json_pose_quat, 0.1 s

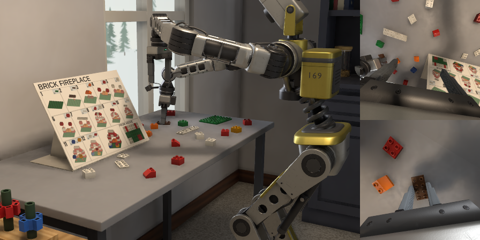R 609 -23 16, 11 5 -99, 42 -91 0, 31. L 493 193 239, 0 0 -100, 0 100 0, 110. Base. Camera -439 1731 479, 47 -86 -22, -88 -48 0
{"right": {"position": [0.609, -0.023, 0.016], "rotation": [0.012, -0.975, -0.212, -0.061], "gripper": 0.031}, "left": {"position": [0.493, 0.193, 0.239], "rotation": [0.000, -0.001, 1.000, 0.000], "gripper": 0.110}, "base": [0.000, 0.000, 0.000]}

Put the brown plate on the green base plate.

{"right": {"position": [0.606, -0.025, 0.036], "rotation": [0.012, -0.973, -0.221, -0.060], "gripper": 0.021}}
